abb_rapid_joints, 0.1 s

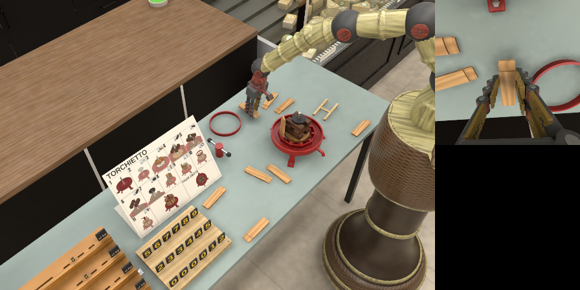R joints 3 39 59 40 -6 33 26, 745 -51 48, 16 -7 -99, 40 92 0, 31. Torso joints 418. Base. Camera 249 1228 1415, 31 -57 -76, -91 -42 -5
MoveAbsJ [2.8,38.8,59.0,39.7,-6.3,33.2,25.6], vmax, fine, tool0;
g_MoveTo 31.0;
Set_torso [418.4];
Set_base [0.0,0.0,0.0];

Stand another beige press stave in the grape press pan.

MoveAbsJ [5.6,42.3,51.3,39.2,3.9,51.9,24.5], vmax, fine, tool0;
g_MoveTo 21.2;
Set_base [-0.1,-0.1,0.0];
